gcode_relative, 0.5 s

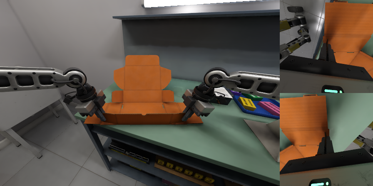R 418 -204 903, 1 24 -97, -98 -17 -5, 3. L 418 167 902, 1 -24 -97, 98 -20 6, 3. Base. Head 0 34. Camera 128 0 1238, 82 0 -57, 0 -100 0

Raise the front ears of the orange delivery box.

T1 G91 G1 X28.2 Y16.1 Z3.1 A-7.8 B-2.7 C32.2 S0.2
T2 G91 G1 X28.4 Y-16.7 Z3.1 A7.5 B-2.6 C-31.7 S0.0
